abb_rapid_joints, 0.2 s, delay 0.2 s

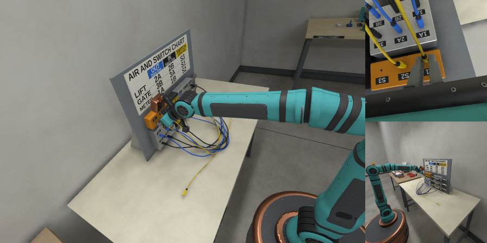R joints 9 -2 104 0 30 1, 788 -117 222, 74 -12 -66, 16 99 0, 12. Camera 409 413 756, 34 -68 -65, -93 -34 -13
MoveAbsJ [9.1,-2.4,103.8,-0.4,29.8,0.6], vmax, fine, tool0;
g_MoveTo 11.5;

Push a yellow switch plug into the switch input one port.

MoveAbsJ [9.1,-1.3,102.7,-0.4,29.8,0.6], vmax, fine, tool0;
g_MoveTo 0.0;
